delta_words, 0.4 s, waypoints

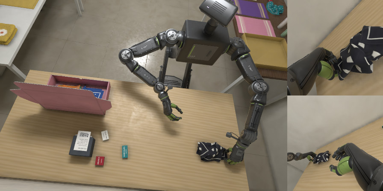R 328 945 315, 88 34 -33, -35 -2 -94, 24, tips 15 27 125, 21 66 125, 4 66 125, -12 67 122, -27 69 109. L 657 1064 81, 0 100 0, 26 -1 97, 25, tips 15 -27 125, 21 -67 125, 4 -67 125, -12 -68 122, -28 -69 109. Base. Camera 1082, 9 90 42, 100 -10 0

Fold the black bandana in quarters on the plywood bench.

R right 0 open 1t500500500m500500500r499501500l500500500 L down 7 open 1t500500500i500501500m500500500r500501500l500499500 B500500500
